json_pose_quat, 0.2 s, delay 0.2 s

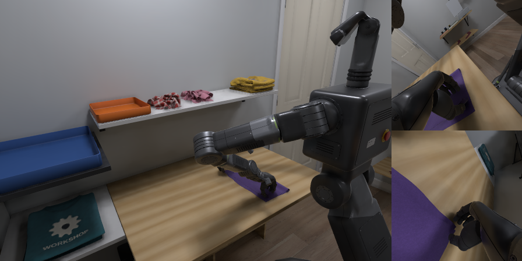R 540 116 810, 27 -13 -95, 0 99 -14, 32, tips 15 23 124, 21 70 125, 4 70 126, -13 71 122, -28 72 109. L 243 88 808, -1 -16 -99, 0 99 -16, 32, tips 15 -23 124, 21 -70 126, 4 -71 125, -13 -70 121, -27 -71 109. Base. Camera -360 841 1493, 81 -47 -35, -52 -85 -5
{"right": {"position": [0.540, 0.116, 0.810], "rotation": [0.135, -0.011, 0.988, -0.067], "gripper": 0.032, "thumb": [0.015, 0.023, 0.124], "index": [0.021, 0.070, 0.125], "middle": [0.004, 0.070, 0.126], "ring": [-0.013, 0.071, 0.122], "little": [-0.028, 0.072, 0.109]}, "left": {"position": [0.243, 0.088, 0.808], "rotation": [0.002, -0.002, -0.997, 0.082], "gripper": 0.032, "thumb": [0.015, -0.023, 0.124], "index": [0.021, -0.070, 0.126], "middle": [0.004, -0.071, 0.125], "ring": [-0.013, -0.070, 0.121], "little": [-0.027, -0.071, 0.109]}, "base": [0.000, 0.000, 0.000]}

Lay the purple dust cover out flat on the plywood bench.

{"right": {"position": [0.541, 0.122, 0.810], "rotation": [0.121, -0.004, 0.992, -0.026], "little": [-0.027, 0.073, 0.110]}, "left": {"position": [0.243, 0.094, 0.808], "rotation": [0.002, -0.001, -1.000, 0.030], "gripper": 0.033, "thumb": [0.015, -0.022, 0.125], "index": [0.021, -0.070, 0.125], "middle": [0.004, -0.070, 0.125], "ring": [-0.013, -0.071, 0.121], "little": [-0.027, -0.072, 0.109]}}
